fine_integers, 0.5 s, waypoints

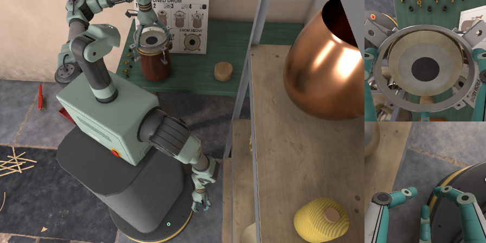R 88 -314 333, -34 -25 -91, -28 95 -15, 36, tips 0 -26 146, 22 13 147, -22 13 147. L 511 255 1012, 0 0 -100, 55 83 0, 142, tips 0 91 141, 79 -45 140, -79 -46 140. Base. Camera -224 -478 1839, 42 33 -85, 56 -83 -4
8843,-31388,33289,3524,-27264,2904,3560,0,-2572,14644,2230,1294,14672,-2248,1286,14668,51103,25485,101167,-9027,-30081,69,14210,0,9076,14060,7923,-4543,14037,-7939,-4556,14026,0,0,0

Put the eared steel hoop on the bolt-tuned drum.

8787,-31422,33299,3524,-27270,2906,3582,0,-2570,14699,2297,1303,14659,-2202,1303,14659,51085,25440,100277,-9232,-29989,8,14210,-200,6373,14861,3728,-2632,15038,-2740,-1758,14925,-29,-19,11
